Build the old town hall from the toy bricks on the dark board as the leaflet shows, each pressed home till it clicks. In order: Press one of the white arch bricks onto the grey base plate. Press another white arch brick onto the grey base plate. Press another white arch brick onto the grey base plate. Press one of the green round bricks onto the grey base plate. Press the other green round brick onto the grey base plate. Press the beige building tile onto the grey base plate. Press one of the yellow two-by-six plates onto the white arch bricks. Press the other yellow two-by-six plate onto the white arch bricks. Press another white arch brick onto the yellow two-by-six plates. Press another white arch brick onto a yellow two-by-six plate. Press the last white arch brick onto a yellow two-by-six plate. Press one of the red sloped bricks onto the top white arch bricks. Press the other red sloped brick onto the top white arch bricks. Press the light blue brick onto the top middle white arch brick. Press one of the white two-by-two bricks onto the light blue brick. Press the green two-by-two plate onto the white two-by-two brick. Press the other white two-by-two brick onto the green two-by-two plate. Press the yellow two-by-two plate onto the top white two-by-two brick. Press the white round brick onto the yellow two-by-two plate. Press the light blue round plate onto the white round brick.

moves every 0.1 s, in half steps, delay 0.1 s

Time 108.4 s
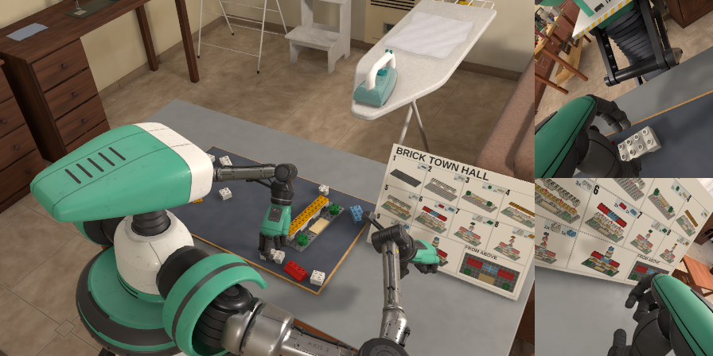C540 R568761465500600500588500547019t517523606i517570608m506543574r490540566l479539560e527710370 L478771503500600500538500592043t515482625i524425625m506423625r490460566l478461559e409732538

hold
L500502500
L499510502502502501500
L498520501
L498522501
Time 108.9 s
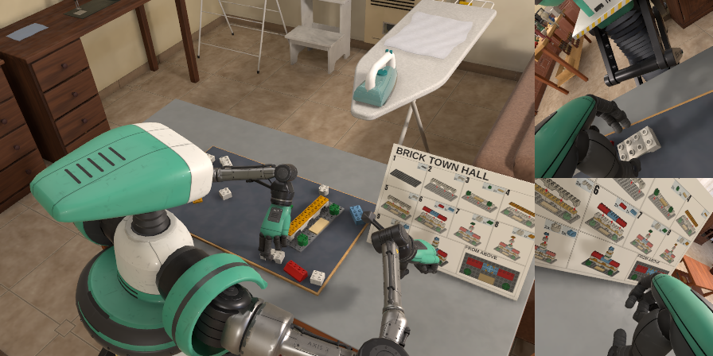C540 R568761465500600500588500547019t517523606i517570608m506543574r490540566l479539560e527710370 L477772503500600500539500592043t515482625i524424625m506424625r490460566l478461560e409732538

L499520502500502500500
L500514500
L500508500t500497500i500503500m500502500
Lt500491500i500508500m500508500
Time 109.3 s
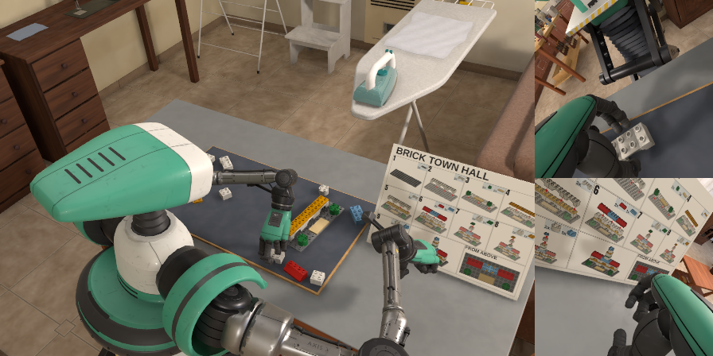C540 R568761465500600500588500547019t517523606i517570608m506543574r490540566l479539560e527710370 L477776503500600500540500592043t515482625i524424625m506424625r490460566l478461560e409733537

L500500500t500488500i500512500m500512500
Lt500488500i500512500m500512500
Lt501498499i500501499m500500499
Lt501490497i499503499m500502498r500499498l500500498
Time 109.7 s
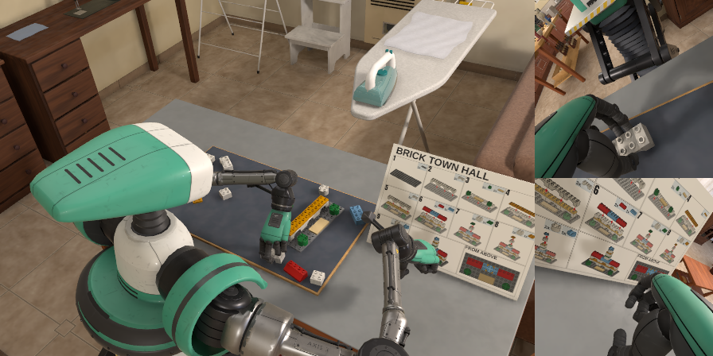C540 R568761464500600500588500547019t517523606i517570608m506543574r490540566l479539560e527710370 L477777503500600500540500592028t515475625i524433626m506432626r490460566l478461560e409733537

Lt502482494i498506498m500505497r500500497
Lt502480494i499509498m499508497l501500497
L500496500500498500500t502481495i499512497m499510497r500500497
L503484503500494500500m499511497r500500497l501499498
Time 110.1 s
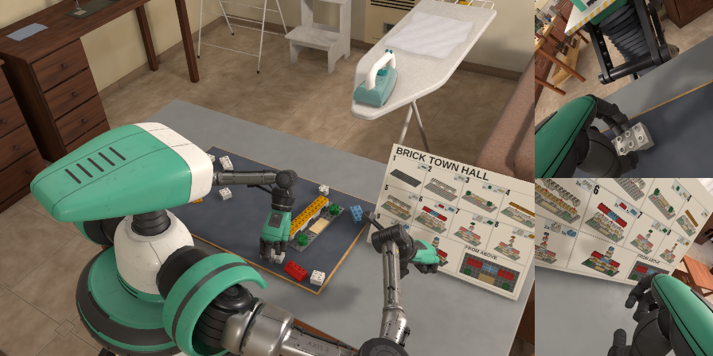C540 R568761465500600499588500547019t517523606i517570608m506543574r490540566l479539560e527710370 L477777503500600500540500592027t515473624i524431626m506431625r490460563l479461557e409733537

L507468511500488500500r500500497l501499498
L519454527500474500500t502480494i498511497m500509497r500500497l500500498
L531450541500456500500l500500498
L540454554500444500500i499510497r500499497l500500498
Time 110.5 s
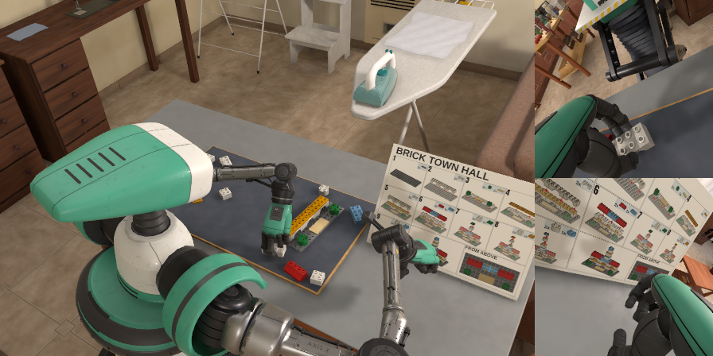C540 R568761464500600500588500547019t517523606i517570608m506543574r490540566l479539560e527710370 L479771506500600500530500595026t515474624i524433626m506432625r491460560l479460555e409731539

L545462560500438500500
L549474565500432500500t501480494l500499498
L551488566500430500500e488486511
L549498567501430498500r499499499
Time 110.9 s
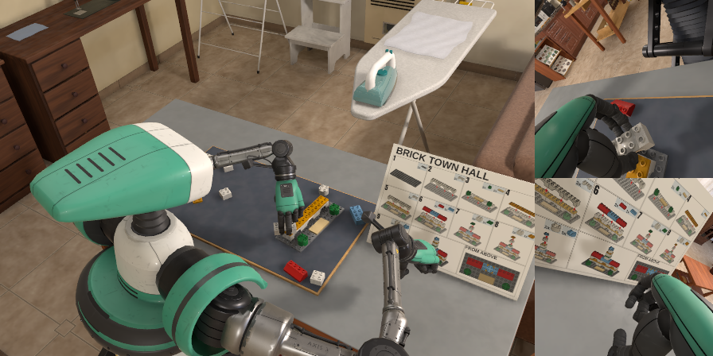C540 R568761465500600500588500547019t517523606i517570608m506543574r490540566l479539560e527710370 L489763518499600500486500599026t515474624i524433625m506432625r491459557l479460552e408728541

L549500567502430499500
L546502562502436499500
L541504552501444498500t502480494r500498499l500499499
L528512538501458498500
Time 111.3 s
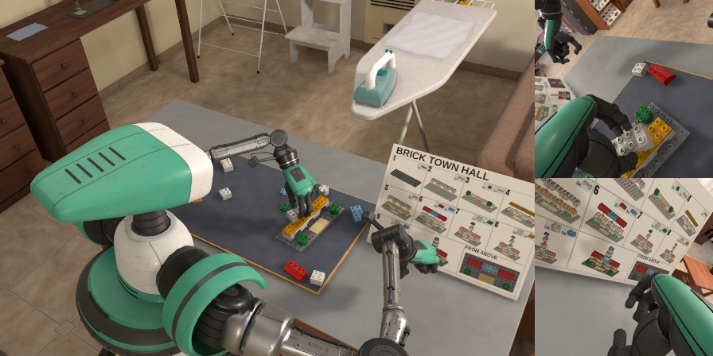C540 R568761465500600500588500547019t517523606i517570608m506543574r490540566l479539560e527710370 L499763532499600500441500580026t514474624i524433625m506432625r490458556l478459551e406727542

L518518524502474499500
L507514511502488499500
hold
L500500500
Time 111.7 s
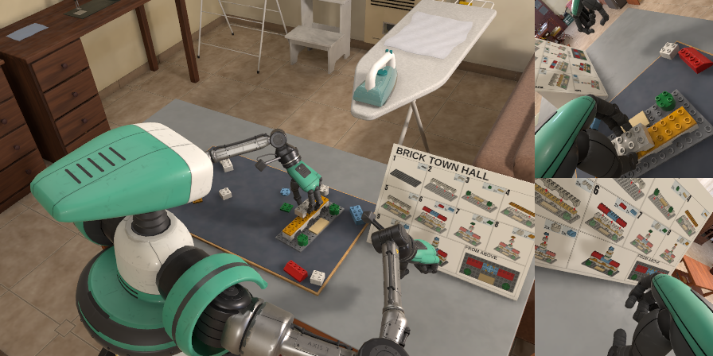C540 R568761465500600499588500547019t517523606i517570608m506543574r490540566l479539560e527710370 L503765537500600500425500566026t514474624i524433625m506432625r490457555l478458551e406727542

hold
hold
L499504498501496498500
L499510496499494498500
L499514498
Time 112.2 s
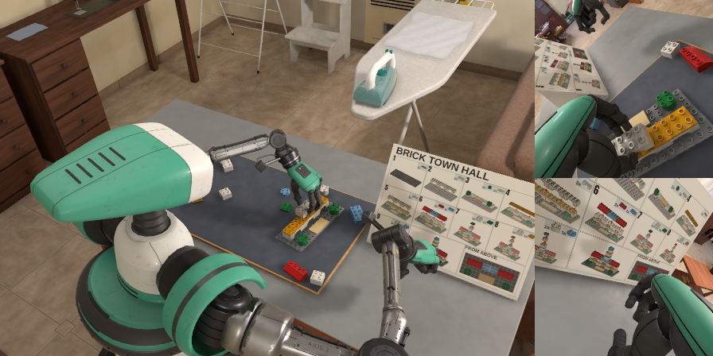C540 R568761465500600500588500547019t517523606i517570608m506543574r490540566l479539560e527710370 L503766537501600500423501564026t514474624i524433625m506432625r490457555l478458551e404728542

L499512498
hold
L500502500
L500500500
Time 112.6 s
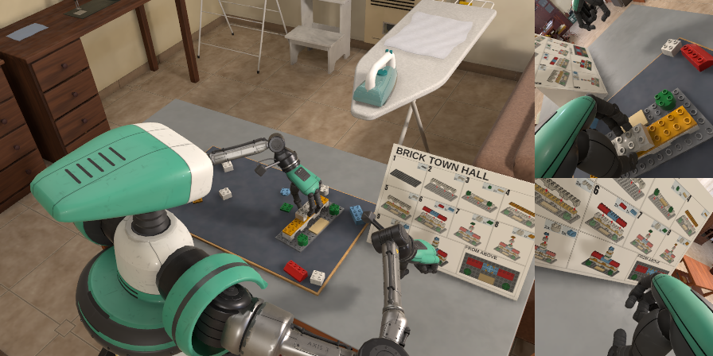C540 R568761465500600500588500547019t517523606i517570608m506543574r490540566l479539560e527710370 L503768537501600499423501564026t514474624i524433625m506432625r490457555l478458551e404729541

hold
Lt503477493i498512497m499511496
L500506500t504473491i498514496m499513495
L500512500
L500516500t504472490
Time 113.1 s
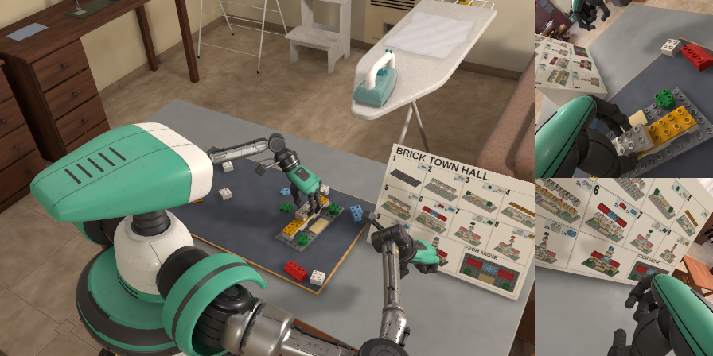C540 R568761465500600500588500547019t517523606i517570608m506543574r490540566l479539560e527710370 L503768537501600499423501564026t514474624i524433625m506432625r490457555l478458551e404729541

L500518500
L500520500
L500516500
L498518499
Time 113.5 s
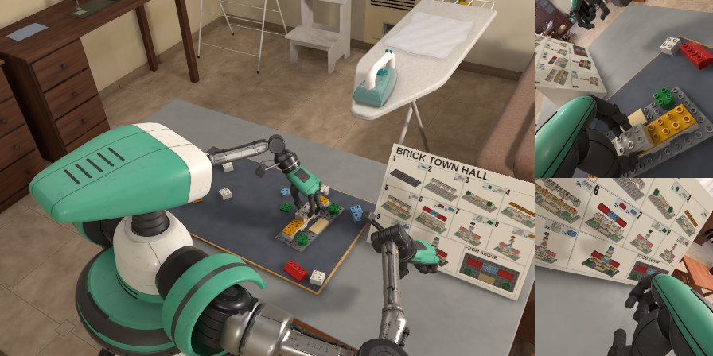C540 R568761464500600500588500547019t517523606i517570608m506543574r490540566l479539560e527710370 L504769537502600499423502564026t515474624i524433625m506433625r490457555l478458551e404730541

L500520500
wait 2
L498510501t503479494i498510497m500509497
L496502501500500500500t501493498i499503499m500503499
Lt500501500i500499500m500499500
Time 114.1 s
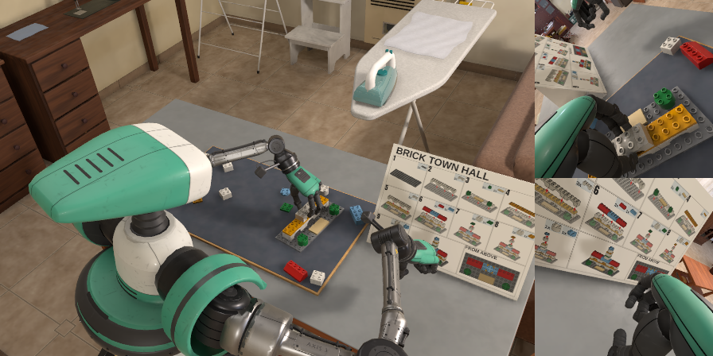C540 R568761464500600500588500547019t517523606i517570608m506543574r490540566l479539560e527710370 L503769537502600499423502564026t515474624i524433625m506433625r490457555l478458551e404730541

Lt500501500
L498502501t500502500i500499500m500499500
L498500501t500501500
L499484502t500504500i500497500m500497500
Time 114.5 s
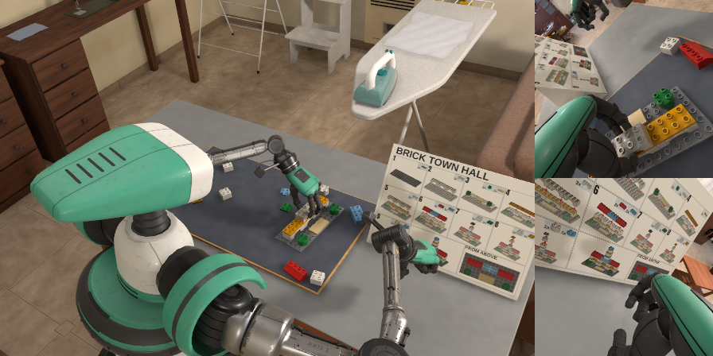C540 R568761464500600500588500547019t517523606i517570608m506543574r490540566l479539560e527710370 L503770537502600499423502564030t514476624i524431625m506430625r490457555l478458551e404730541

L496468505500498500500t501506500i500493500m500492500r500502504l500502503
L481454521500490500500
L461456540500482500500i500496500m500497500r500502507l501502506
L441468562500476500500r500500504l501501503
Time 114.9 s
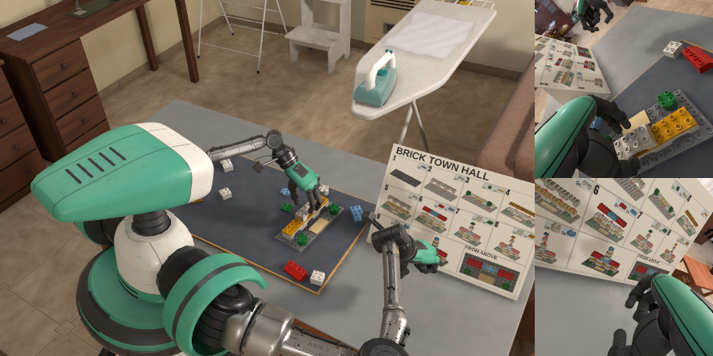C540 R568761465500600500588500547019t517523606i517570608m506543574r490540566l479539560e527710370 L502764539502600500421502561042t515481624i523425625m506424625r490459558l478460553e402728542

L431484575499470502500r500500502
L426494584499468502500r500500502l500500502
L426498584502468501500l500500503
L427500582502468501500r500500502l500500502e425476504
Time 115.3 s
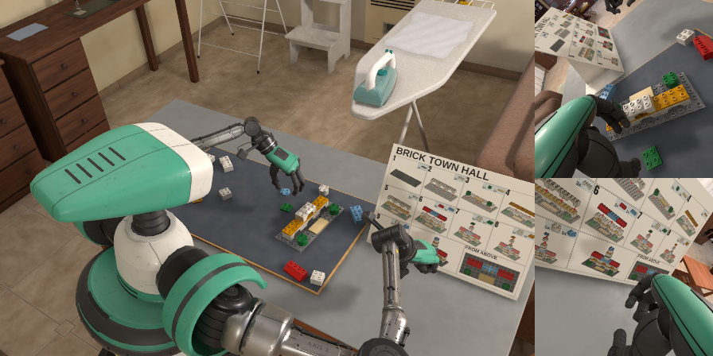C540 R568761465500600500588500547019t517523606i517570608m506543574r490540566l479539560e527710370 L488760554502600500410502544043t515482624i524424625m506424625r490459563l479461556e387725545

L425502582499466502500r500500502l500500502
L425504582499466502500
L427508582500468500500r500501501
L427510582500468500500l501500500
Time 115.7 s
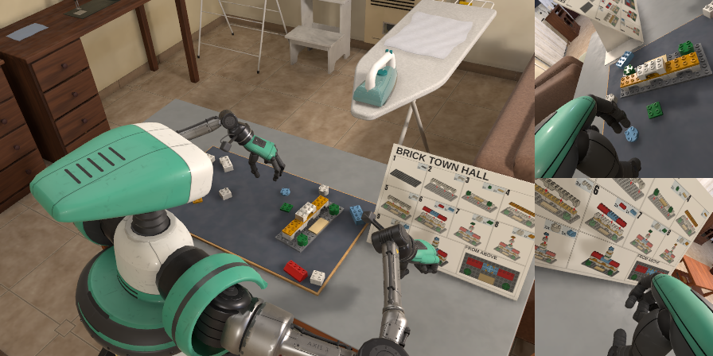C540 R568761464500600500588500547019t517523606i517570608m506543574r490540566l479539560e527710370 L473760571501600500402501521043t515482624i524424625m506424625r490459565l478461559e373721546

L427512580500468500500
L427514580501468502500
L427516580501468502500
L427518582500468500500
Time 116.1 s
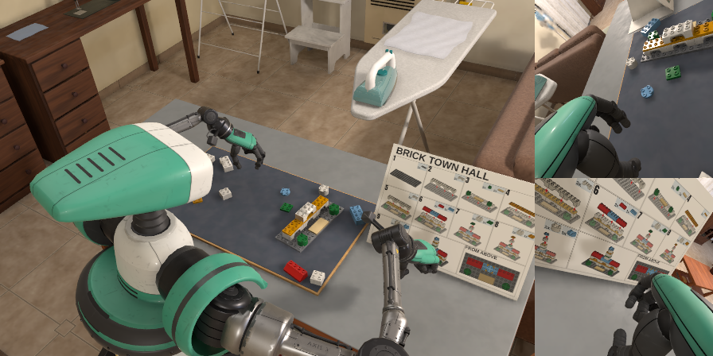C540 R568761465500600500588500547019t517523606i517570608m506543574r490540566l479539560e527710370 L457763588501600500400501498043t515482624i524424625m506424625r490460566l479461559e363717544

L427520580500468500500
L434518574502470501500
L443518562502474501500e490490499
L459520544501482502500e498494501
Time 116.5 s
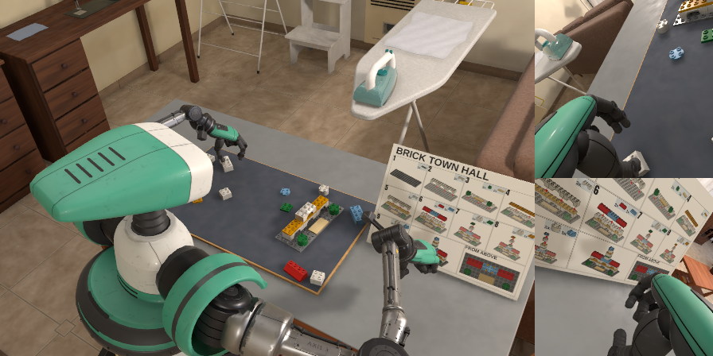C540 R568761465500600500588500547019t517523606i517570608m506543574r490540566l479539560e527710370 L443767605501600500403501475043t515482624i524424625m506424625r490460566l479461559e358715543

L475520526499490502500
L490514512500496500500
hold
hold
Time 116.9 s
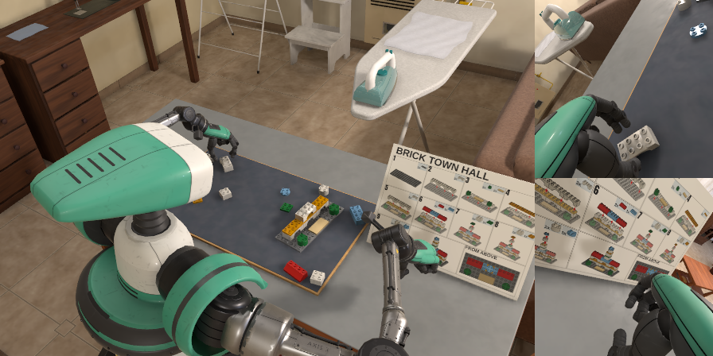C540 R568761465500600499588500547019t517523606i517570608m506543574r490540566l479539560e527710370 L437771612500600500406500466043t515482624i524424625m506424625r490460566l479461559e358714543

hold
hold
L501498498e501516496
Le504530493
Le507534492
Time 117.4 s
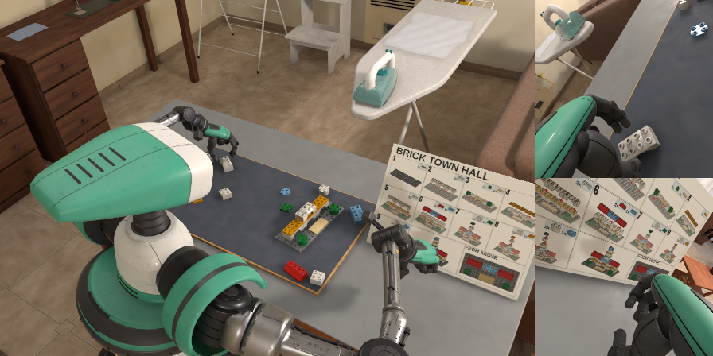C540 R568761465500600500588500547019t517523606i517570608m506543574r490540566l479539560e527710370 L437771612500600500406500466043t515482624i524424625m506424625r490460566l479461559e358715543

Le511534491
L502500501e513536491
Le516538490
L500502500
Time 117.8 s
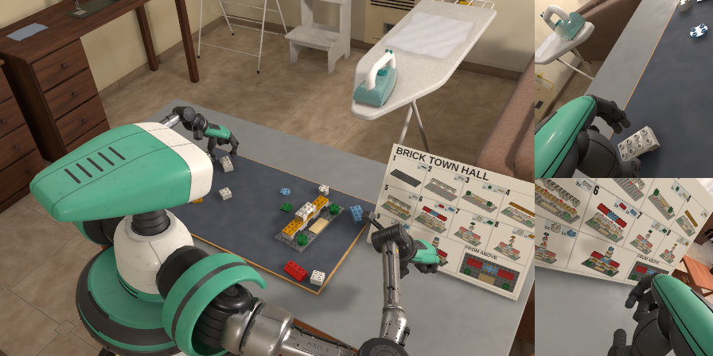C540 R568761465500600500588500547019t517523606i517570608m506543574r490540566l479539560e527710370 L437771612500600500406500466043t515482624i524424625m506424625r490460566l479461559e360723541

hold
hold
hold
L502510501
L506522502
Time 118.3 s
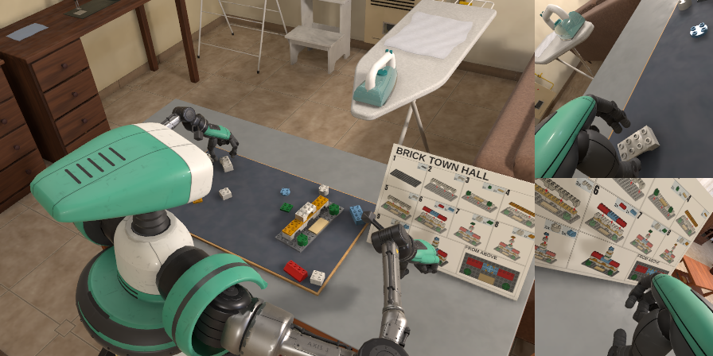C540 R568761465500600500588500547019t517523606i517570608m506543574r490540566l479539560e527710370 L437771612500600500406500466043t515482624i524424625m506424625r490460566l479461559e361726540

L504526501
L502522501
L500516500
L500510500
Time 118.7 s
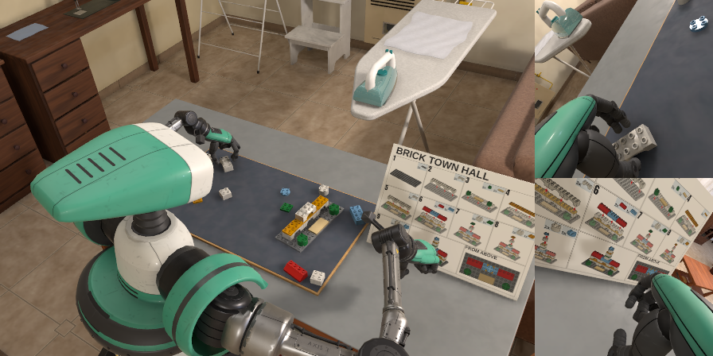C540 R568761465500600499588500547019t517523606i517570608m506543574r490540566l479539560e527710370 L437776612500600500406500466043t515482624i524424625m506424625r490460566l479461559e363728540

hold
L500502500
Lt500498500i500503500m500502500
Lt500492500i500508500m500508500
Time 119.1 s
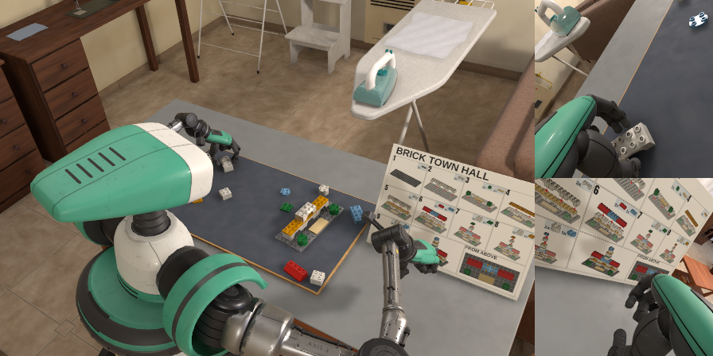C540 R568761465500600500588500547019t517523606i517570608m506543574r490540566l479539560e527710370 L437777612500600500406500466043t515482624i524424625m506424625r490460566l479461559e363728540

Lt500489500i500512500m500511500
Lt500489500i500512500m500511500
Lt500496500i500505500
Lt501494499i499502499m500501499l500500499
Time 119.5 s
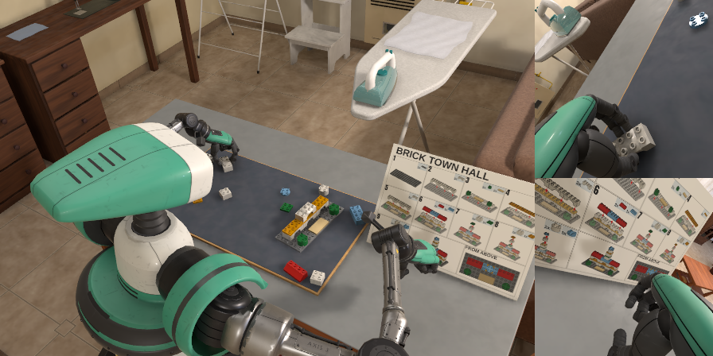C540 R568761465500600500588500547019t517523606i517570608m506543574r490540566l479539560e527710370 L437777612500600500406500466028t515476625i524433626m506432626r490460566l479461559e363728540

Lt501485496i499504498m500504497r500500497l500500497
Lt502479494i499507497m500507496
L501496498t502481494i499509497r500500497
L506486495500504500500t502480494i499512497m500511497r500500497l501499498
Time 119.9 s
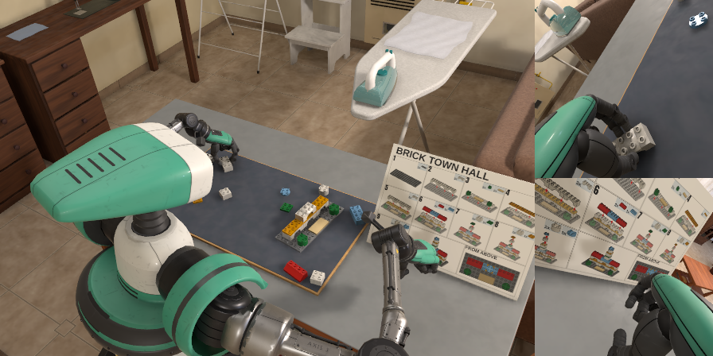C540 R568761465500600500588500547019t517523606i517570608m506543574r490540566l479539560e527710370 L437777612500600500406500466027t515474624i524432625m506432625r490460563l479461557e363728540

L516474488500506500500l501499498
L538470470500514500500r500500497l500499498
L558474453500522500500
L574476443500530500500r500499497l500500498
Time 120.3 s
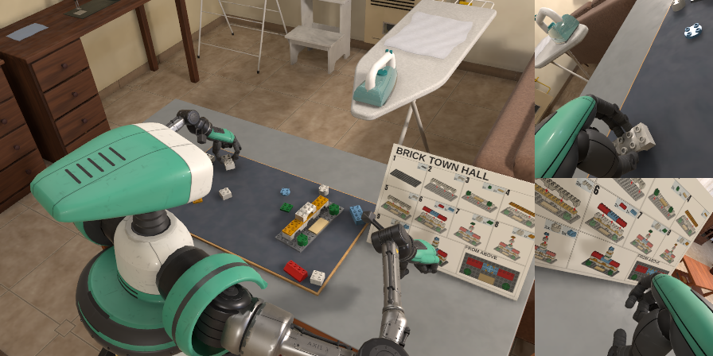C540 R568761465500600499588500547019t517523606i517570608m506543574r490540566l479539560e527710370 L441773609500600500404500471026t515474624i524433625m507432625r490460560l479460555e364727540

L580476437500532500500
L582474435500532500500l500499498
L582476435498532501500m499511496r499499498l500499498
L584478436498532499500
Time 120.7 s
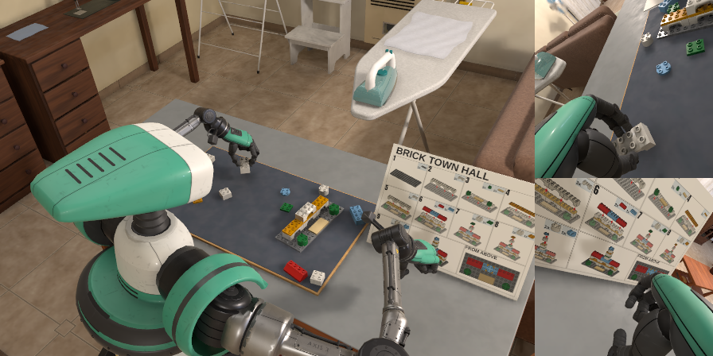C540 R568761465500600499588500547019t517523606i517570608m506543574r490540566l479539560e527710370 L457768596500600501400500493026t515474624i524433625m507432625r491459558l479459553e372730542

L585482434498532499500
L583482433500532500500r500498499
L583484433500534500500
L585488434500534500500
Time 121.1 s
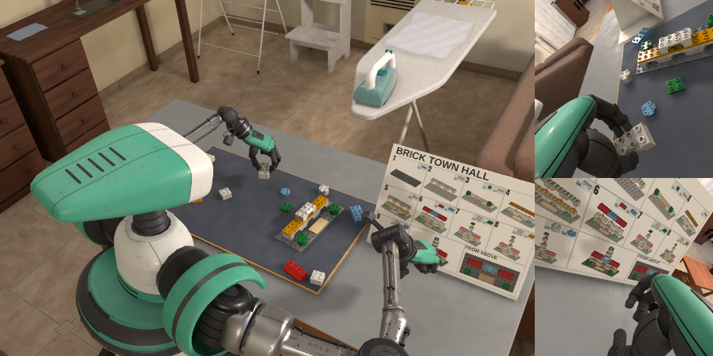C540 R568761465500600499588500547019t517523606i517570608m506543574r490540566l479539560e527710370 L475764583500600500401500516026t515474624i524433625m506432625r490458556l478458551e385731543

L585490434498532499500
L585492434498532499500
L585492434500532500500
L585494434500532500500
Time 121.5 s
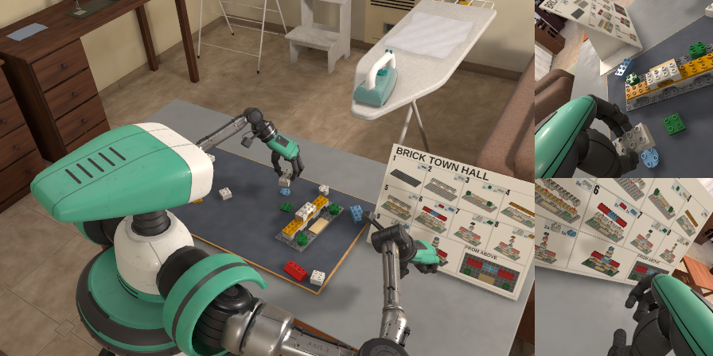C540 R568761465500600499588500547019t517523606i517570608m506543574r490540566l479539560e527710370 L493761569499600500408500540026t515474624i524433625m506432625r490457556l478458551e401731541

L582496435500532500500
L574504441500530500500
L563512450501524498500
L538522470501514498500
